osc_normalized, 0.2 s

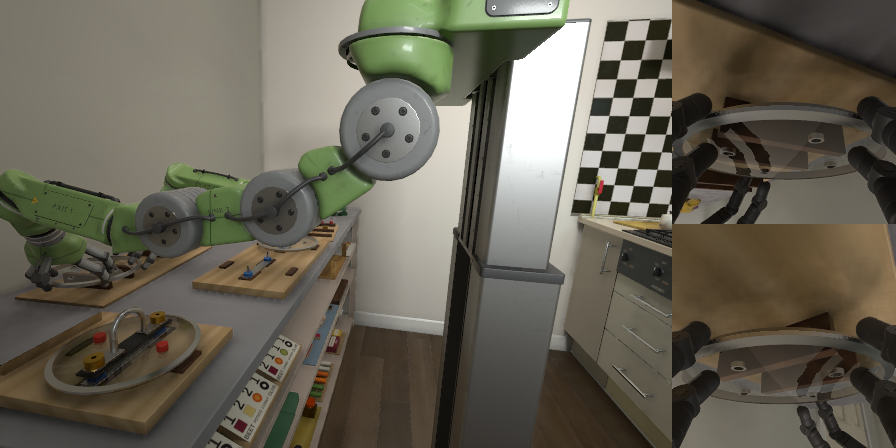R 764 -77 53, 28 52 -81, -88 47 0, 91, tips 18 -54 146, 18 53 147, -18 54 147, -18 -54 147. L 765 70 53, 28 -52 -81, 89 46 0, 91, tips 19 54 147, 18 -53 146, -18 -54 147, -18 53 147. Base. Camera 66 624 344, 19 -96 -22, -98 -20 3

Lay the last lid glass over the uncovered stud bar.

[0.005, 0.028, -0.001, 0.000, 0.000, 0.000, -0.44, 0.000, 0.000, 0.000, 0.000, 0.000, 0.000, 0.000, 0.000, 0.000, 0.000, 0.000, 0.000, 0.001, -0.028, -0.001, 0.000, 0.000, 0.000, -0.44, 0.000, 0.000, 0.000, 0.000, 0.000, 0.000, 0.000, 0.000, 0.000, 0.000, 0.000, 0.000, 0.000, 0.000, 0.000]
